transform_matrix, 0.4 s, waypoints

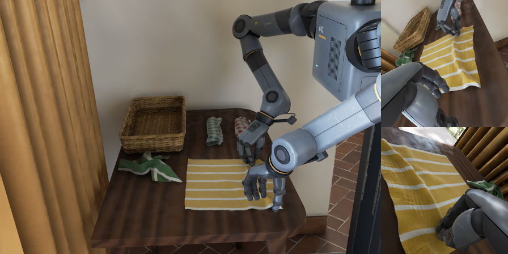R 323 -74 16, 0 0 -100, 89 46 0, 0, tips 15 42 122, 24 48 124, 6 48 124, -13 48 121. L 337 230 70, -1 2 -100, -41 91 2, 47, tips 17 -15 124, 26 -78 125, 6 -78 125, -15 -79 121. Base. Camera 538 1063 648, -1 -92 -40, -100 3 -4
right matrix: -0.463 0.887 0.004 0.323 0.887 0.463 0.000 -0.074 -0.002 0.004 -1.000 0.016; gripper: 0.000; thumb: 0.015 0.042 0.122; index: 0.024 0.048 0.124; middle: 0.006 0.048 0.124; ring: -0.013 0.048 0.121
left matrix: -0.914 -0.405 -0.005 0.337 -0.405 0.914 0.018 0.230 -0.002 0.018 -1.000 0.070; gripper: 0.047; thumb: 0.017 -0.015 0.124; index: 0.026 -0.078 0.125; middle: 0.006 -0.078 0.125; ring: -0.015 -0.079 0.121
base: 0.000 0.000 0.000

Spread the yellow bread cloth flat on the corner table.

right matrix: -0.461 0.887 0.003 0.323 0.887 0.461 0.000 -0.074 -0.002 0.003 -1.000 0.014; thumb: 0.019 0.058 0.115; index: 0.023 0.036 0.119; middle: 0.006 0.044 0.121
left matrix: -0.866 -0.501 0.001 0.351 -0.501 0.866 -0.005 0.223 0.002 -0.005 -1.000 0.075; thumb: 0.017 -0.014 0.123; index: 0.026 -0.079 0.125; ring: -0.016 -0.079 0.121
